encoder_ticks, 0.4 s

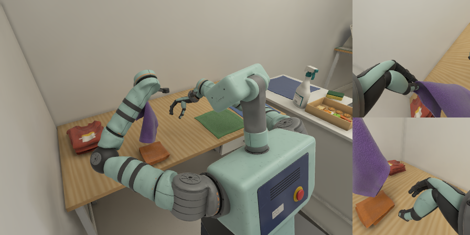R joints 79 47 -34 102 93 -83 85, 590 -26 962, -13 56 -82, 97 24 0, 46, tips 13 10 104, 18 68 105, 3 69 105. L joints 92 52 -23 112 90 -124 86, 591 146 1127, 43 -1 -90, -89 19 -42, 0, tips 13 -31 105, 17 -43 106, 4 -40 106. Torso joints 130. Base. Camera -162 439 1523, 71 -44 -55, -55 -83 -4
2942,2579,1656,3214,3105,1105,3012,46,13,10,104,18,68,105,3,69,105,3094,2643,1791,3326,3072,634,3022,0,13,-31,105,17,-43,106,4,-40,106,130,0,0,2048

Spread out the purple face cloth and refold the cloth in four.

2942,2579,1656,3214,3105,1105,3012,46,13,10,104,18,69,105,3,69,105,3094,2643,1791,3326,3072,634,3022,0,18,-66,85,16,-20,92,5,-27,98,130,0,0,2048
